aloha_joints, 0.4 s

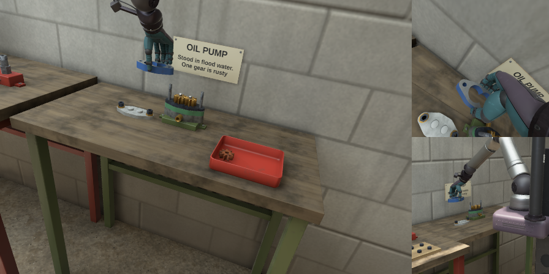R joints 37 45 16 82 6 20 -28, 650 -230 155, 0 0 -100, 99 -11 0, 51, tips 15 15 124, 20 82 125, 3 81 125, -13 79 122, -28 87 110. Torso joints 698. Base. Camera -213 -498 389, 88 6 -47, 14 -98 14
[0.638, 0.781, 0.278, 1.424, 0.109, 0.350, -0.481, 0.53, 0.015, 0.015, 0.124, 0.020, 0.082, 0.125, 0.003, 0.081, 0.125, -0.013, 0.079, 0.122, -0.028, 0.087, 0.110, 0.698, 0.000, 0.000, 0.000]

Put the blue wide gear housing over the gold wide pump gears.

[0.933, 0.807, 0.430, 1.393, 0.125, 0.449, -0.725, 0.38, 0.017, 0.064, 0.105, 0.020, 0.052, 0.118, 0.004, 0.065, 0.121, -0.012, 0.071, 0.120, -0.028, 0.087, 0.110, 0.698, 0.000, 0.000, 0.000]
